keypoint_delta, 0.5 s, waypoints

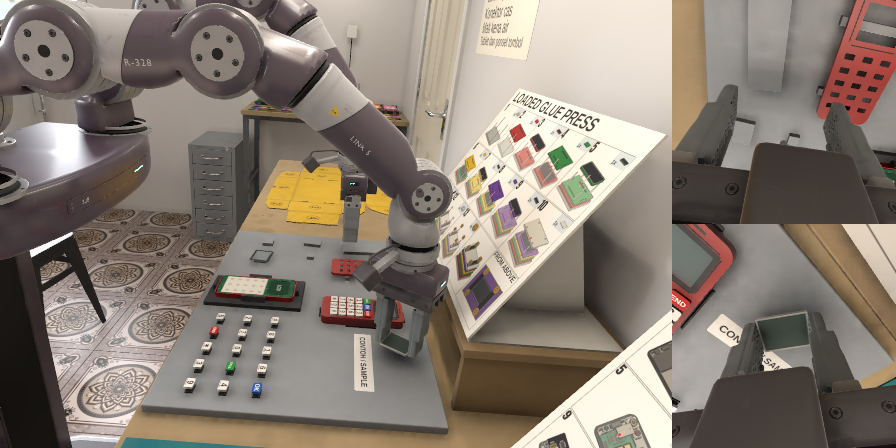R 116 390 525, 0 100 0, 82 0 -57, 41. L 53 359 839, 1 100 -1, -2 -1 -100, 76. Base. Camera 1274, 3 39 92, 100 -7 0

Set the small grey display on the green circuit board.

R417475562523499515477499486 L500500500 B500500500
